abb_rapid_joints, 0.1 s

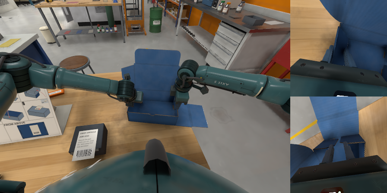R joints 78 32 -90 95 -106 83 -25, 488 -125 83, 11 -1 -99, -99 3 -11, 31. L joints 87 29 -112 104 -132 63 -91, 512 94 60, 51 -2 -86, -3 -100 0, 34. Torso joints 423. Base. Head 4 47. Camera 104 6 531, 68 5 -73, 7 -100 0
T_ROB_R: MoveAbsJ [77.7,32.5,-89.7,94.7,-106.4,82.7,-24.9], vmax, fine, tool0;
T_ROB_R: g_MoveTo 31.5;
T_ROB_L: MoveAbsJ [86.7,29.0,-112.2,103.8,-132.1,63.3,-90.7], vmax, fine, tool0;
T_ROB_L: g_MoveTo 33.9;
Set_torso [422.7];
Set_base [0.0,0.0,0.0];
Set_head [4.0,46.9];

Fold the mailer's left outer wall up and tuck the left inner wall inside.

T_ROB_R: MoveAbsJ [76.7,31.9,-90.4,93.0,-107.0,81.6,-25.6], vmax, fine, tool0;
T_ROB_R: g_MoveTo 31.9;
T_ROB_L: MoveAbsJ [85.5,27.3,-114.6,100.4,-132.4,64.5,-92.4], vmax, fine, tool0;
T_ROB_L: g_MoveTo 25.2;
Set_torso [420.9];
